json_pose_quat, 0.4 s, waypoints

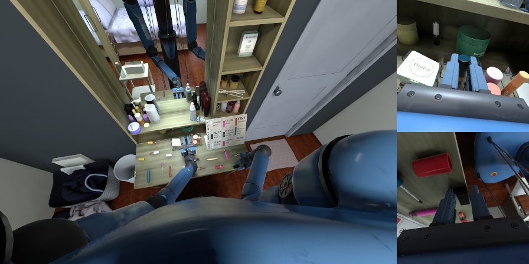R 324 -325 18, 0 42 -91, -100 1 0, 29. L 565 -12 67, 98 2 -19, 2 -100 0, 19. Base. Camera 97 -13 893, 52 -10 -85, -19 -98 0
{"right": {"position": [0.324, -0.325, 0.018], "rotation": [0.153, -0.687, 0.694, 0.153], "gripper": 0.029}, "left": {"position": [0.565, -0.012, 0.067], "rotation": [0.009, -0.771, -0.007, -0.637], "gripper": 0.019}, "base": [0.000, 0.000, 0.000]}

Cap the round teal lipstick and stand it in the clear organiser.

{"right": {"position": [0.325, -0.325, 0.018], "gripper": 0.000}, "left": {"position": [0.565, -0.012, 0.066], "rotation": [0.004, -0.774, -0.011, -0.633], "gripper": 0.034}}
